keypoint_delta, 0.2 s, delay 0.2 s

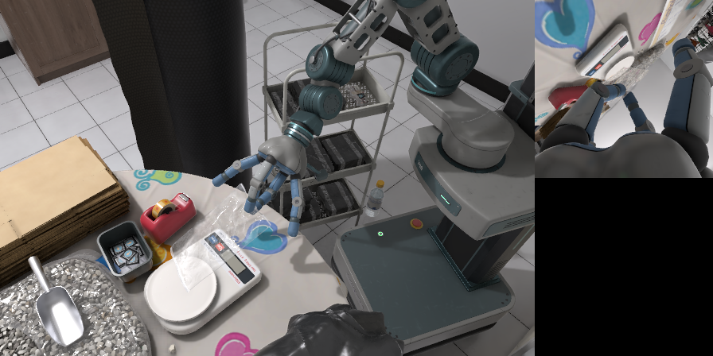R -33 683 513, -54 50 -67, -31 -87 -39, 0, tips 0 -8 159, 102 0 153, 0 10 160, -102 0 153. Camera 824, 0 76 65, 100 1 0

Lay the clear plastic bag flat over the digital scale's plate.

R478510482505499495506498495t500509495i501500500m500487493r500500500
